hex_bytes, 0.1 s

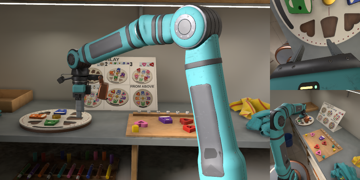R -226 338 1243, -1 100 -1, -4 1 100, 77. Camera 404, 0 19 98, 100 -2 0

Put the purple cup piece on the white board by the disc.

69482A7FC8028077D34DA
